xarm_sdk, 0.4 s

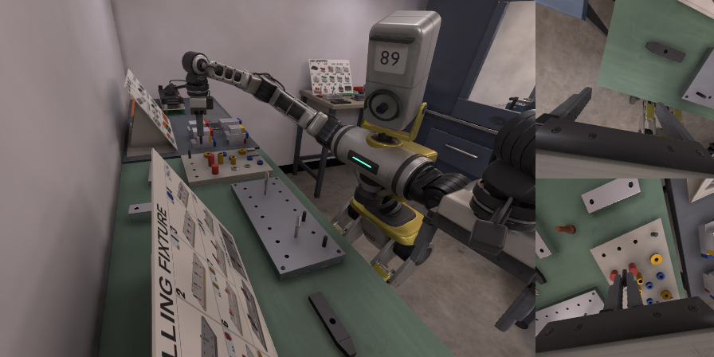R 495 -355 137, 0 0 -100, -26 -97 0, 9. L 336 391 154, 0 0 -100, 0 -100 0, 110. Base. Camera 702 474 449, -43 -75 -50, -88 47 6
right.set_servo_cartesian([495.2, -354.6, 137.3, -180.0, -0.1, -15.2])
right.set_gripper_position(66)
left.set_servo_cartesian([336.3, 390.9, 154.4, -180.0, -0.1, 0.0])
left.set_gripper_position(850)
base.move(0.0, 0.0, 0.0)

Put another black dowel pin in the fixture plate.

right.set_servo_cartesian([447.6, -271.5, 143.4, -179.8, 0.2, -15.1])
right.set_gripper_position(4)
left.set_servo_cartesian([336.4, 390.8, 154.3, -180.0, -0.1, 0.0])
base.move(-0.2, 0.0, 0.0)
